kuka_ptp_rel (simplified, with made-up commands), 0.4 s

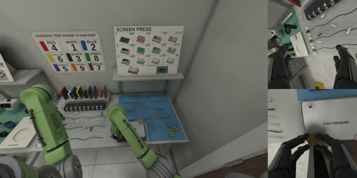R joints -45 -6 57 68 75 -165 -153, 379 100 71, 0 0 -100, 5 -100 0, 16, tips 19 -16 146, 18 16 146, -18 16 146, -18 -16 146. L joints 33 -28 93 66 115 131 162, 417 505 223, 19 47 -86, -26 -82 -50, 126, tips 18 74 147, 18 -74 146, -18 -74 146, -18 74 147. Torso joints 669. Base. Camera 116 5 722, 74 3 -67, 4 -100 0

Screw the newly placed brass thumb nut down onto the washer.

R: PTP_REL {A1 0.02, A2 -0.39, A3 0.94, A4 -0.84, A5 -0.91, A6 0.95, A7 2.99}
R: GRIP(7.5)
R: SET_thumb({thumb_x 0.0, thumb_y 5.1, thumb_z 0.0})
R: SET_index({index_x 0.0, index_y -3.2, index_z 0.1})
R: SET_middle({middle_x 0.0, middle_y -4.1, middle_z 0.0})
R: SET_ring({ring_x 0.0, ring_y 4.1, ring_z 0.0})
